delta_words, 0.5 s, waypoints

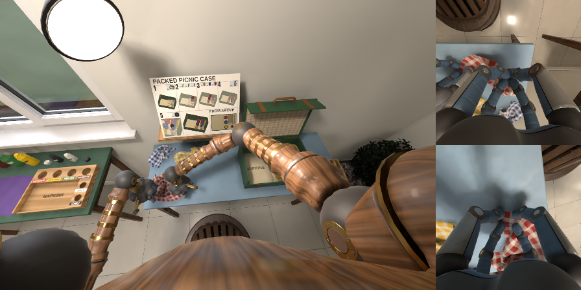R -229 987 273, 0 100 0, -87 0 -49, 30, tips 0 -24 179, 25 0 179, 0 25 179, -24 0 179. L -397 895 211, 0 100 0, -63 0 -78, 5, tips 0 13 175, 9 3 173, -1 -11 174, -11 -1 174. Base. Camera 1007, 0 84 54, 100 0 0

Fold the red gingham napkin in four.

R down 4i500500500r500500500 L right 0 close 5t500478484i470497476m501532475r532501474 B500500500
